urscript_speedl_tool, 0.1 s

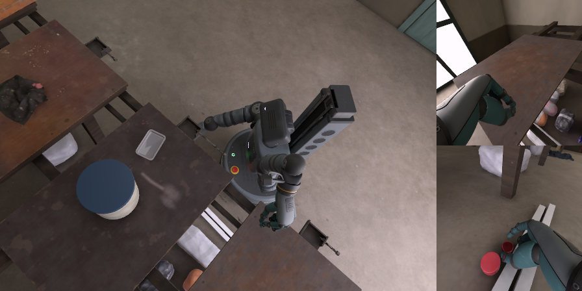R -170 1637 534, -21 89 -41, -86 4 51, 12, tips 17 37 125, 21 88 126, 5 40 64, -9 38 59, -21 38 55. L 270 867 109, -37 91 -20, -36 6 93, 0, tips 14 -39 123, 19 -49 125, 7 -43 68, -10 -41 61, -22 -40 55. Camera 1665, 13 91 38, 99 -15 0

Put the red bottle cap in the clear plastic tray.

speedl(in_tool([-0.018, 0.002, 0.022, 0.00, 0.00, 0.00]), a=5) # right
rq_move(223) # right
set_thumb([0.000, 0.000, 0.000]) # right
set_index([0.000, 0.000, 0.000]) # right
set_middle([0.000, 0.000, 0.000]) # right
set_ring([0.000, 0.000, 0.000]) # right
set_little([0.000, 0.000, 0.000]) # right
speedl(in_tool([0.000, 0.000, 0.000, 0.00, 0.00, 0.00]), a=5) # left
rq_move(255) # left
set_thumb([0.000, 0.000, 0.000]) # left
set_index([0.000, 0.000, 0.000]) # left
set_middle([0.000, 0.000, 0.000]) # left
set_ring([0.000, 0.000, 0.000]) # left
set_little([0.000, 0.000, 0.000]) # left
